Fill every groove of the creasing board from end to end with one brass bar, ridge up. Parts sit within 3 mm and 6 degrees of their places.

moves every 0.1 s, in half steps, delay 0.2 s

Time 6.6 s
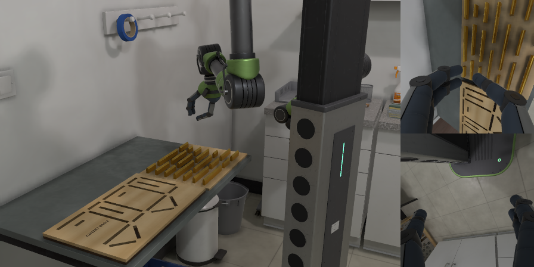C518 R605666648519596480434528570126t500425646i512574647m488574647e628562623 L493610643453584527573554458015t500517645i512484646m488484646e529567554

E492541
E492542
hold
hold
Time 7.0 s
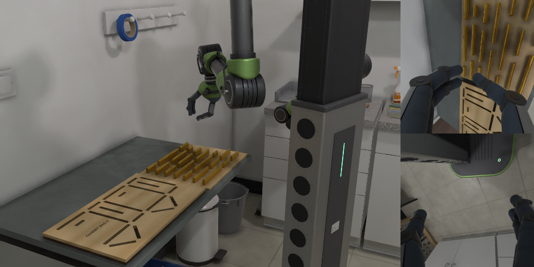C518 R605666648519596480434528570126t500425646i512574647m488574647e628562623 L493610643453584527573554458015t500517645i512484646m488484646e529567554

hold
hold
hold
hold
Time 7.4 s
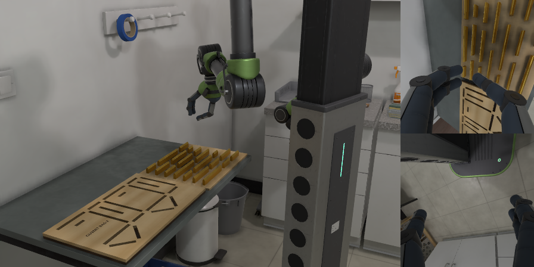C518 R605666648519596480434528570126t500425646i512574647m488574647e628562623 L493610643453584527573554458015t500517645i512484646m488484646e529567554

hold
L501562510497500497500
L500618525496498493500
L500644562494498492500
L500630599494496489500
L501612634494494489500
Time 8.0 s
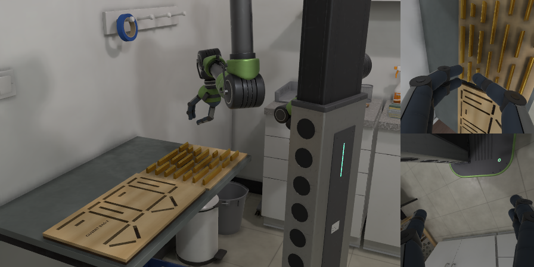C518 R606666647519596480434528570126t500425646i512574647m488574647e628562623 L493621645455586525575551458015t500517645i512484646m488484646e528568558

L503602650494494486500
L504596643494494486500
L504590620494496486500
L501574583494496486500
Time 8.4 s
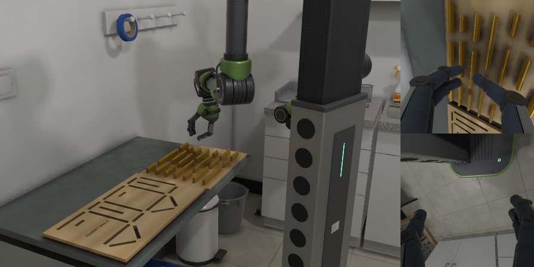C518 R605666648519596480434528570126t500425646i512574647m488574647e628562623 L493640666460589520579545459015t500517645i512484646m488484646e521569582

L501552549496498487500
L501528521496500490500
L501512507
L500504500500500497500
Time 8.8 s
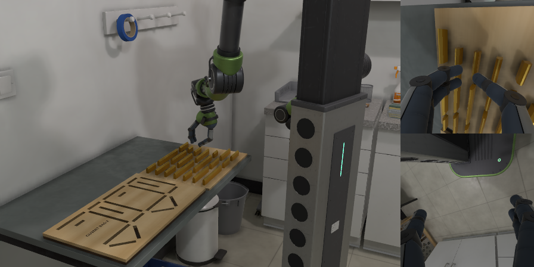C518 R605666648519596480434528570126t500425646i512574647m488574647e628562623 L493651680466592517583538459015t500517645i512484646m488484646e517565599

hold
hold
hold
hold
